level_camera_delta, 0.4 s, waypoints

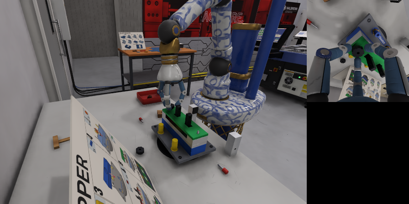R 69 270 542, 7 99 -15, 67 -16 -73, 32, tips 0 -24 147, 21 12 146, -21 12 147. Base. Camera 394, 1 44 90, 100 -2 0

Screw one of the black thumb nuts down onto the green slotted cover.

R500500500494411514477t500507499i496497500m506497499 B500500500
